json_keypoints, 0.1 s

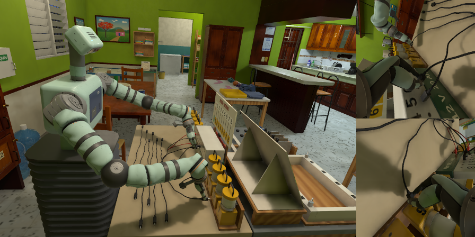R 596 -290 52, 42 -30 -86, -1 94 -34, 2, tips 13 29 104, 13 50 105, 5 37 53. L 596 12 127, 42 0 -91, -1 100 0, 3, tips 13 -28 104, 13 -48 106, 5 -38 53. Base. Camera 390 -948 676, 10 92 -37, 99 -8 6
{"right": {"points": [546.0, -254.1, 154.7, 596.0, -300.8, 55.5, 595.9, -280.1, 48.2], "thumb": [13.2, 28.9, 104.0], "index": [13.2, 50.0, 104.6], "middle": [5.4, 37.0, 53.3]}, "left": {"points": [546.2, 11.8, 236.6, 596.0, 23.7, 127.5, 596.3, 0.7, 127.5], "thumb": [13.2, -27.8, 104.4], "index": [13.5, -48.4, 105.6], "middle": [5.3, -38.3, 52.5]}, "base": [0.0, 0.0, 0.000]}

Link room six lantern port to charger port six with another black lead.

{"right": {"points": [551.6, -253.4, 146.6, 602.1, -299.8, 47.6, 602.0, -281.0, 40.8], "thumb": [13.4, 36.9, 101.5], "index": [14.0, 42.7, 102.4], "middle": [5.4, 37.0, 53.2]}, "left": {"points": [552.0, 11.5, 229.3, 602.7, 21.9, 120.6, 602.7, 1.4, 120.6], "thumb": [13.5, -39.5, 100.5], "index": [15.2, -37.8, 101.8], "middle": [5.2, -37.8, 53.1]}, "base": [-0.1, -0.2, 0.000]}
